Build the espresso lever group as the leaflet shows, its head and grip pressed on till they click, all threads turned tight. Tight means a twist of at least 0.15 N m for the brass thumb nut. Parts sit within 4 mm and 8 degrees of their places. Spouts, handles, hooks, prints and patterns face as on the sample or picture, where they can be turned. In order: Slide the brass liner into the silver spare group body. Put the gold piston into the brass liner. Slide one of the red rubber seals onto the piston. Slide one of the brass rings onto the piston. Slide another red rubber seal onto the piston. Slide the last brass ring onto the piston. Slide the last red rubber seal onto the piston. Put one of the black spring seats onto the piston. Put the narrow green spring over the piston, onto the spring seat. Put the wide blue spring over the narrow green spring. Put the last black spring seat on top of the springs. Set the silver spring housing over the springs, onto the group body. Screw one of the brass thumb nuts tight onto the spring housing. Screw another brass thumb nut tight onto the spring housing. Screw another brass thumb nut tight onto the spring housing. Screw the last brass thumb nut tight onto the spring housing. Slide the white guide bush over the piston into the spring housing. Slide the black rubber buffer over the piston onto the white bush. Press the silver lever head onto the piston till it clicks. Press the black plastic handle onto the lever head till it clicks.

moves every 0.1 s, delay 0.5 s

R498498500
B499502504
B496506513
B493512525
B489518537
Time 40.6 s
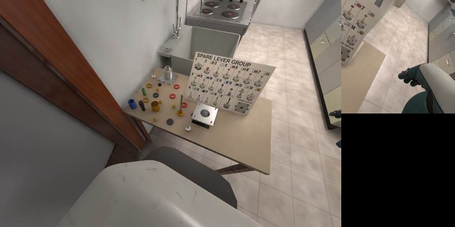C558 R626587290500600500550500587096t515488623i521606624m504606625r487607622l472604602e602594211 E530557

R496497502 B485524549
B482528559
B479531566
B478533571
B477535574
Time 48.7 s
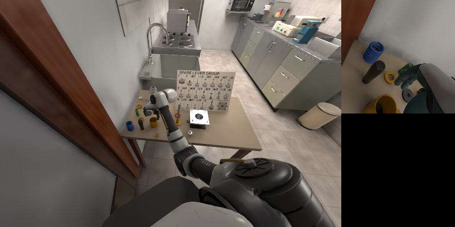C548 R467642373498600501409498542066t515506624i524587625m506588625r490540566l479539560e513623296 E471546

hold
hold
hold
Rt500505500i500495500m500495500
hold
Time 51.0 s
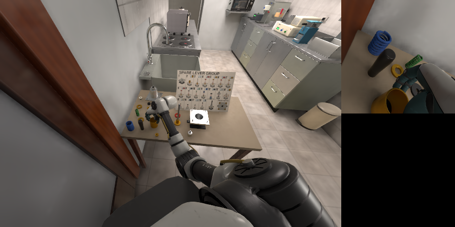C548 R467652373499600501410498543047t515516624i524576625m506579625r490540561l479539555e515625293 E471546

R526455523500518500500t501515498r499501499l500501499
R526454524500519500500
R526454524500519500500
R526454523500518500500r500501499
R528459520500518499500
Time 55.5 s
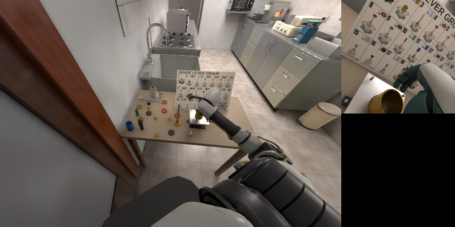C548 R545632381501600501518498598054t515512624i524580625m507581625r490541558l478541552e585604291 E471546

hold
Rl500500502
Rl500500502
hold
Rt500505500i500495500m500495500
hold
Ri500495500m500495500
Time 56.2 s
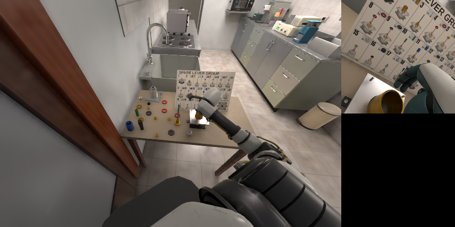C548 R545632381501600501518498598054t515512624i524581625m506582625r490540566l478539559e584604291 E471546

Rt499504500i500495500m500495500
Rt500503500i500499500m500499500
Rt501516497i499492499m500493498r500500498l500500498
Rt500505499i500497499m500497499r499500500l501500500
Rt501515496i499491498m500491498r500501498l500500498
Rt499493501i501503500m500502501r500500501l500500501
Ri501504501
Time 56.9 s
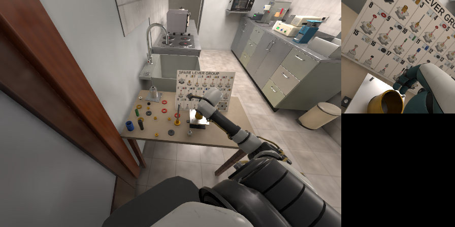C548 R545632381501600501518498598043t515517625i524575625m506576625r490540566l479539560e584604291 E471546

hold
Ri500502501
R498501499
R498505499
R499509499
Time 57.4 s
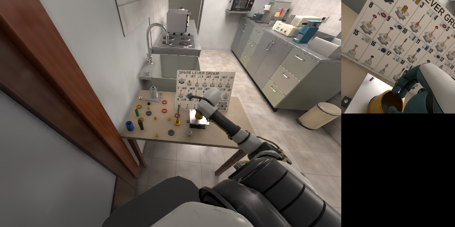C548 R545632381501600501518498598022t516530622i523568624m506568624r490540565l479539558e584604291 E471546

R499514499
R499519499m500500501
R499521499
R499521499t501500501
R499522499t501500501m501501501
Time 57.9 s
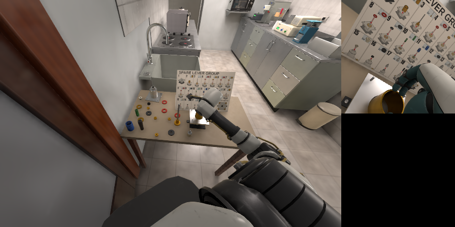C548 R545633381502600502518498598037t515521624i524573626m506573625r490540566l478539560e584605291 E471546

R499521499
R499521499
R499516499
hold
R500515499t501502500m501503503
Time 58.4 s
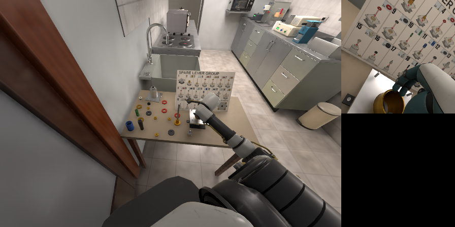C548 R545640382502600502518498598037t515520624i524573625m506572625r490540566l478539560e580611288 E471546

Rm501503503
Rt501504500
Rm501505504
Rt502505499
Rt502506499m501506504
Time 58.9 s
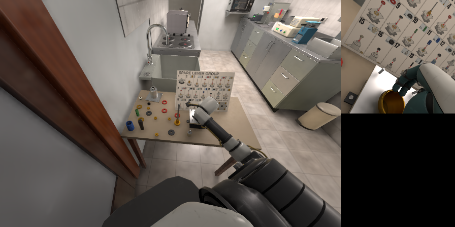C547 R545644383502600504517496598039t515519625i524573625m506572624r490540566l478539560e577614288 E471546

hold
Rt502505500m500507505
Rm500508505
hold
R500513498t503505500
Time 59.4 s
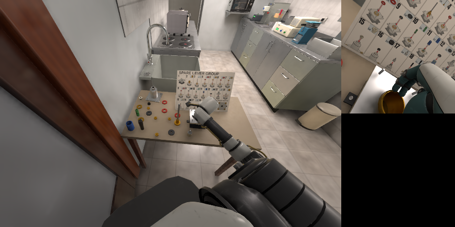C547 R545644383502600504517496598037t514520624i524573625m507571624r490540566l478539560e577614288 E471546

R500504498m501509505
R501495499m501510505
R501488499
R499484499t499499500m500508502
R498481499t498497500m499497498
R498484499t498496500m499493496
R499490499
R499496499
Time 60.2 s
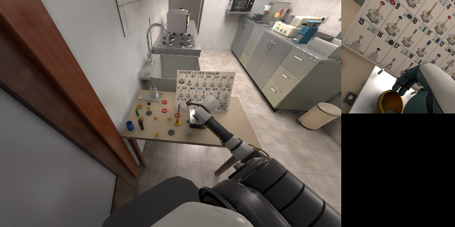C548 R545643382502600502518498598036t517524624i524573625m507577629r490540566l478539560e578612287 E471546

hold
Rm500499500
hold
Rt500499500i500502500m500498499
Rt500491502i498511502m499488493
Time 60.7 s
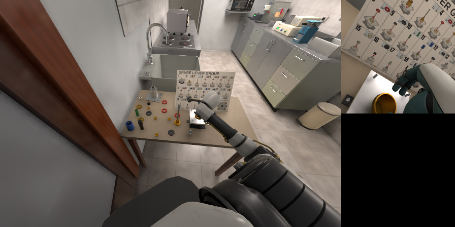C548 R545637381502600501518498598038t515521624i524573625m506574626r490540566l478539560e582608289 E471546

Rt500480501i496522501m499477478
Rt500473499i493525499m500474460
Rt500476497i494521496m501485461
Rm501496476
Ri498505498m501498492
Rm500499495
Rm500499496
hold
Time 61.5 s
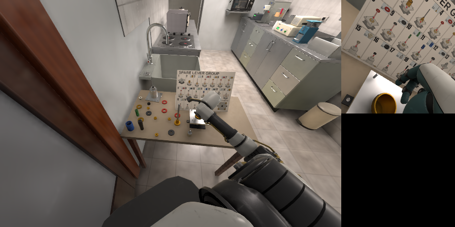C548 R545637381501600501518498598054t515502626i520594627m505549602r490540566l478539560e582608289 E471546

Rt501507502i500494502
R493499498501502502500t501517502i500481502
R484499496502504506500t500516501
R474500493504506509500t500511500i500488500
R468500491505508511500t500509499i500490499
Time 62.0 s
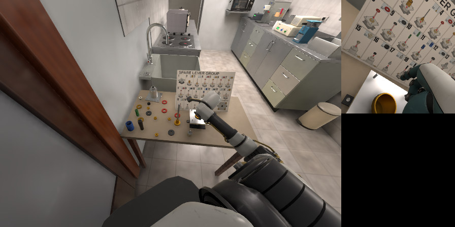C548 R545637381501600501518498598072t515487623i515606623m506544575r490540566l478539560e582608289 E471546

R465501490506509513500t500512500i500488500
R464501490506509514500t500513500i500488500
R465502491506508513500t500511500i500488500
R466501491506508512500t500509500i500490500
R471501492505507510500t500509500i500495500
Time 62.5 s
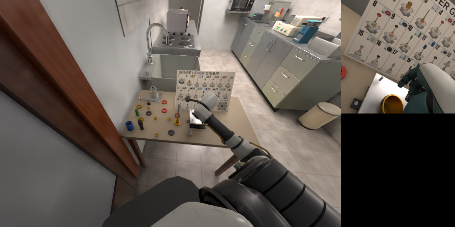C548 R539637380495600504522497597046t515504625i515587625m506544574r490540566l478539560e577612288 E471546

R478501494503505508500t500499500i500499500
R488500497502503505500t500504499i500494499m500500499r500500499l501500499
R495499498501501502500t500501500i500499500m500500499r500500501l501500500
R499499499t500506499i500496499r500500499
Rt500501500i500501500m500500501r500500501
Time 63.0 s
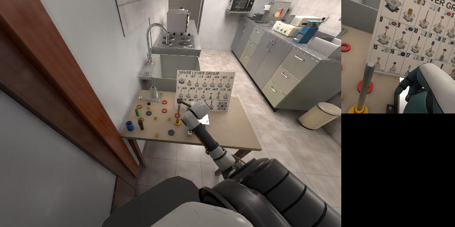C548 R522638376475595516538494593021t515520625i515570625m506544574r490540566l478539560e560626280 E471546

Rt500502500i500498500
R497499501t500505499i500495499m500500499r500500499l500500499
R490502504t500501500i500501500m500500501r500501500l500499500
R483504506m500500501
R481504507i499504501m500500501r500500501l500500501
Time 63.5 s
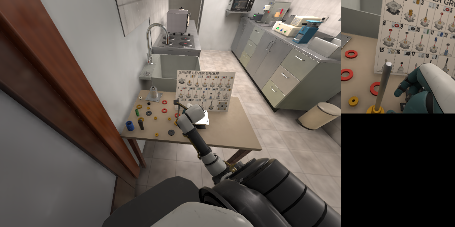C548 R516639375468592521543494590014t515525624i516565625m506544573r490540566l479539559e553629276 E471546

R485503506
R492502503
hold
hold
hold
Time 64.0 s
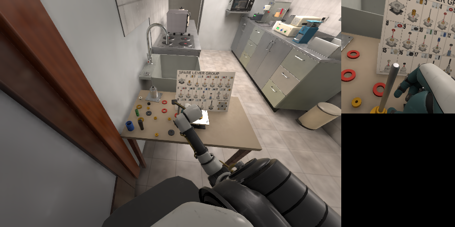C548 R513640377468593521542494590010t515528624i516565625m506543575r490541566l479539559e547631277 E471546

R499498499
hold
Rt500504500i501495500
hold
Rt500504500i501495500
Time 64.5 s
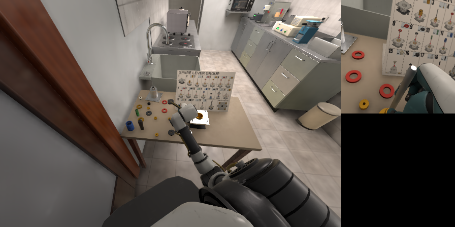C548 R509641378468593521542494590012t515528624i515566625m506543575r490540566l479539560e541631278 E471546

Rt500503500i500495500
Rt500503500i500495500
Rt499503500i500495500
Rt500503501i500499500
Rt500503500
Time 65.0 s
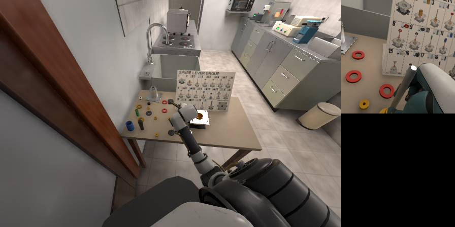C548 R509641378468593521542494590007t515531624i516562625m506543575r490540566l479539560e541631278 E471546

Rt500505500
Rt500503499i501494499r500500499
Rt501507498i502489497m500500497r500500497l500500498
Ri502488496l501500497
Rt501508497i502488496m500500497r500500497
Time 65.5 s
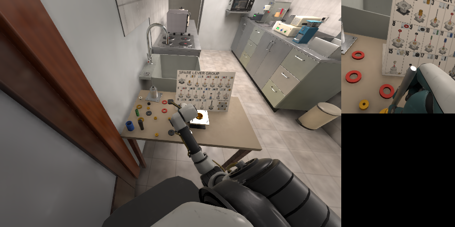C548 R509641379468593521542494590001t515535625i516559626m506543575r490540566l479539560e541631278 E471546

Rt500509497m500500497r500500497l501500497
R499494498m500500497r500500497
R500484498t501510497m500500497r500500497l500500498
R503471499500502500500t501511497i501488496m500500497r500500497l500500498
R510455501501504500500t503513496i501487495m500500497l500500498
R518446500501507500500t503514495i502486495m500500497r500501497l500501498
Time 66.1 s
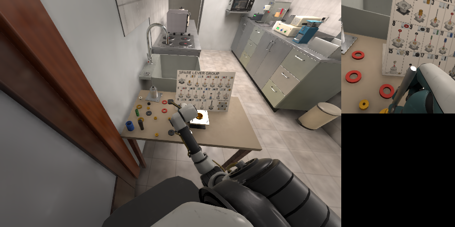C548 R509641378468593521542494590000t515536624i516557626m506544571r490540563l479539557e541631277 E471546

R529446500500512500500t504516494i503485494m500500497l500501498
R537456500500516500500t504516495m500500497r499501498
R544473501500519500500m500501498r499501499l500501499
R547487501500520499500m500501498l500501499
R548497501500520499500
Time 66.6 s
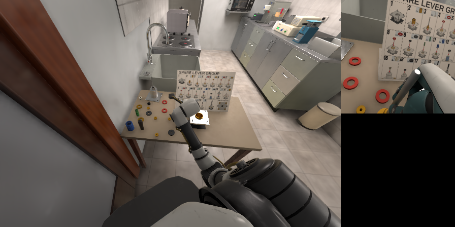C548 R512630378469593522546494589000t514536624i516556626m506544567r491540559l479539554e542630281 E471546

R545501501500519500500r500502499l500501499
R535504500500515500500
R523504500500510500500
R511501499501505499500
hold
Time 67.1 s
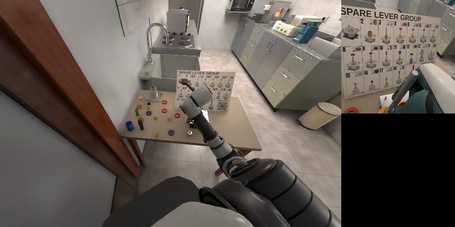C548 R532616380477593530570494572000t514536625i517556626m506545563r490541557l478541551e559621291 E471546

R499496499
R498496499500500500500
hold
R499497500498500500500t505515494
R498499501497500500500
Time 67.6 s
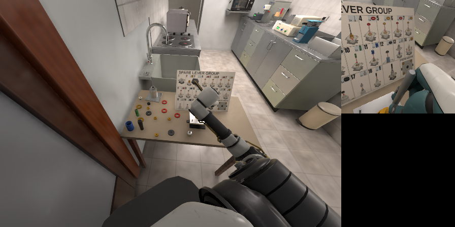C548 R546619380483592534582494557000t514536625i517556626m506545562r490543556l478542551e575613290 E471546

R498506501497500500500
R498514500
R499525499
R500538499
R500541499t501512496i501487495
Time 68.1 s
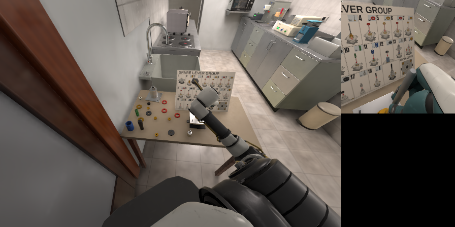C548 R545620381483593532582495557000t515536624i517556626m506545562r490543556l478542551e574613291 E471546

R499526500t497509498i501489496
R499513497
R499506497t498509497
Ri502488495
Rt497496501i500501501m500499506r500498505l501498504
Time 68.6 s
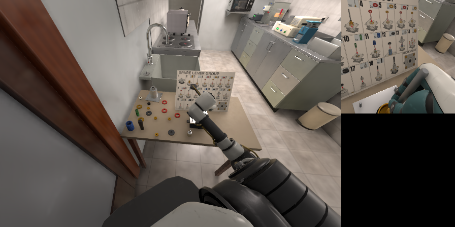C548 R545631382483594531582496557000t519542622i518552624m506545562r490543556l478542551e571617288 E471546

Rt497499500i500499500m500499512r500497510l501497509
R501501498t497505499i501494498m500499509r500498507l501498506
R500495498t499512496i502489495m500500501r500500501l500500501
R499490498i502489495m500500497r500500497l501500497
R499486499t499512495i502489495r500500497l501501498
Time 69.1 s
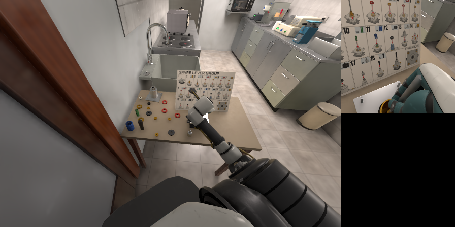C548 R545635382483593531582496557000t519542623i517552625m506545562r490543556l478542551e569620285 E471546

R499483499m500500497r500500497l501501498
R498483499m500500497l500500498
R498486499m500500497r500501497l500500498
Rm500500497l500500498
Rm500500497r500501498l500501498
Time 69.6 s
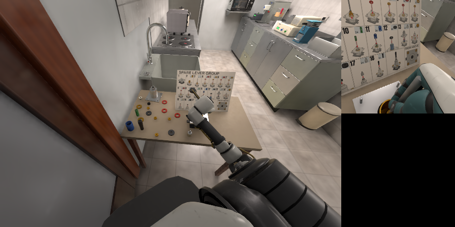C548 R545634381483594531582496557000t518541624i517550624m506544570r490540562l479539556e569619285 E471546

R500499499r500501498
Rm500501498l500501499
Rr499501499l500501499
R498498500500500498500r499501499
R497497501500500495500t499511496
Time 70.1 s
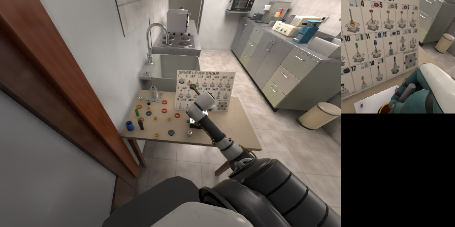C548 R545629382483594531582496557000t518542623i518552625m506544566r490541558l479540553e569618288 E471546

R496497501500500493500
R496497500500500493500
R497500500500500495500
R498503499
R499505499
R499506499
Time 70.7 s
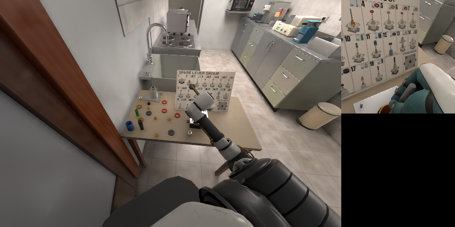C548 R545629382485594531582494557000t518542623i518552625m506545563r490543556l478542551e566619289 E471546

R499505499
R499503499
hold
hold
R499497499
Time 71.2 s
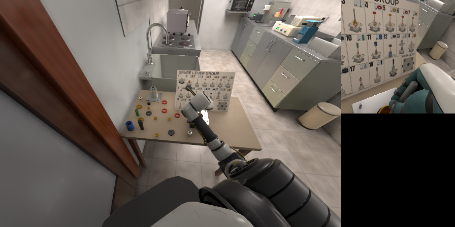C548 R544629383492595531581488557000t517542623i518552625m506545563r490543556l478542551e560622289 E471546

R499494499
R499493499i501488495
hold
R499495499
hold
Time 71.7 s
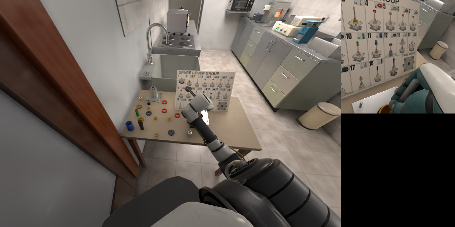C548 R544631383492595531581488557000t517542623i518552625m506545563r490543556l478542551e560623288 E471546

hold
R500497499501500498500
R500498499502500496500
R500501499
R500504499501500498500
R500506499500500499500
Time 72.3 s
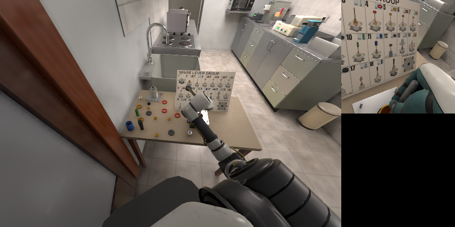C548 R544630382492595530581489557000t517542623i517552625m506545563r490543556l478542551e560622288 E471546

R499507499
R499507499
hold
hold
hold
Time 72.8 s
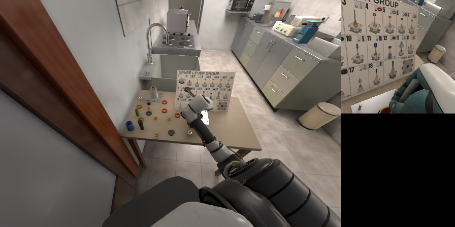C548 R544630383495594533581484557000t517542624i517551625m506545563r490543556l478542551e559623288 E471546

R499497499
R499493499
R499489500
R499486500
R499488499
hold
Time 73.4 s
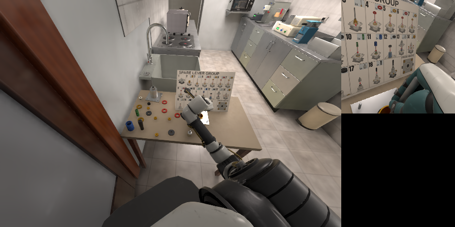C548 R545631383496594533581484557000t517542624i517552625m507545563r490543556l478542551e558624287 E471546

R500496498
hold
hold
R501497499501500497500
R502498499502500495500
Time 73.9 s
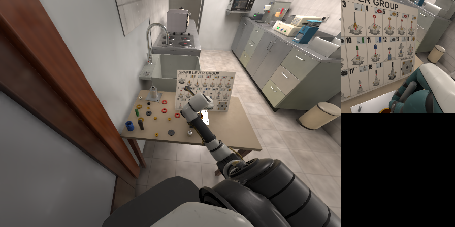C548 R544628383495594532581484557000t517541624i517552625m506545563r490543556l478542551e558623288 E471546

R501501499502500496500
R500503499
R500506499
R500507499
R500507499
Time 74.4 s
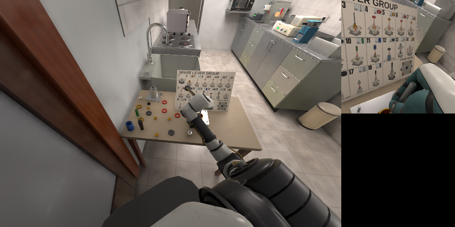C548 R545628383496594533581483557000t517541624i517551625m506545563r490543556l478542551e558623288 E471546

hold
hold
hold
R500497499
R500492499
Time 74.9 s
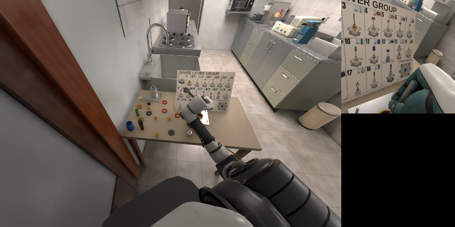C548 R545629383499594535580479556000t518541624i517551624m506545563r490543556l478542551e558624287 E471546

R499488500
R499486499
R499488498
R499492498
hold
hold
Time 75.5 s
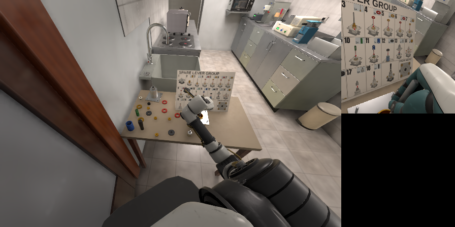C548 R546629383499594534580480557000t518541624i517551624m506545563r490543556l478542551e558624287 E471546

hold
hold
hold
hold
R500496497
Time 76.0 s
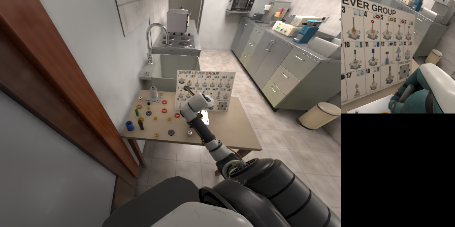C548 R545626383499594535580480557000t518541624i517551624m506545563r490543556l478542551e558623288 E471546

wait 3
R499498499500500500500t498509497i501492497r500500501l500500501
Rt498494500i500507501m500500503r500498503l501498502
Rt497477501i498524501m500497506r500498505l500499504
Rt497472501i498529501m500499506r500498508l500498505
Rt498476500m500500505l500499504
Rt500489499m500500505l501500502
Rm500500505r500500502l501500502
Rm499501506
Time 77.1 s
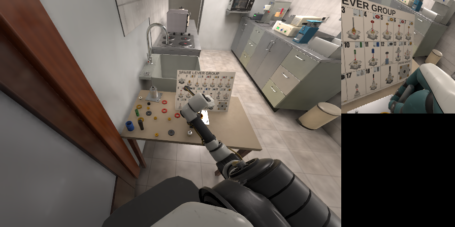C548 R545626383499594535580480556000t518540624i517552625m506545564r490542557l478541552e558623288 E471546

Rm499502506l500500502
hold
R500494496m500501502
R500487491
R503480482500499500500
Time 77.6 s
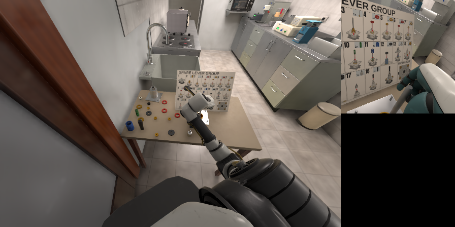C548 R545626383499594535580480556034t515512624i515581626m507543573r490540565l478540557e558623288 E471546

R507477471500498501500m500500499l501499501
R500484465500495501500m500500498
R482497464499492502500
R467511474497492502500m500500498
R461520491495494500500m500499498
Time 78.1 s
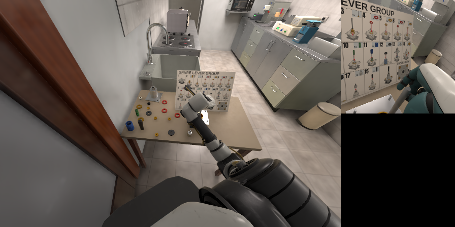C548 R546624381499594535580480557036t515512624i515581626m506544578r490540566l478540559e559623288 E471546

R461525506494497497500
R462529516493499496500
R463531521493501496500
R465532524495502498500
R469532527497502501500
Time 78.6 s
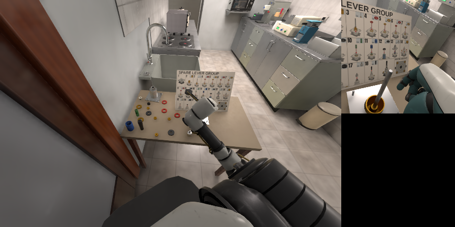C548 R541620367494594533575482564036t515512624i515581626m506544576r490540566l479539560e562624281 E471546

R474532530500504506500
R479530533503505510500
R483529535505506513500
R487526534506506513500
R490521527505505512500
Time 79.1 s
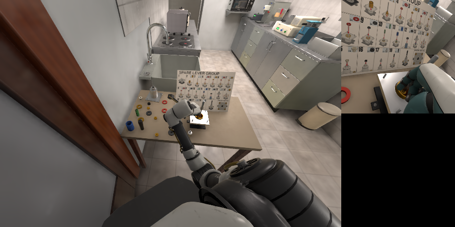C548 R523635374498597522573486566035t515512624i515581626m506543574r490540566l479539560e530631281 E471546

R493514518504504509500
R497505509
hold
hold
hold
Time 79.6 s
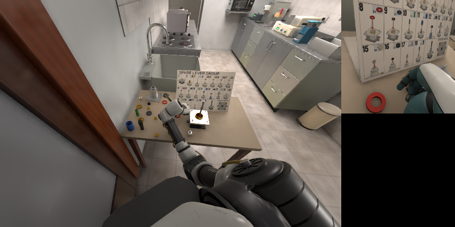C548 R512651391485595526580496560035t515512624i515581626m506543574r490540566l479539560e523628289 E471546

R500507500
R500514501501500500500
R501517501
R500513500
R500510499
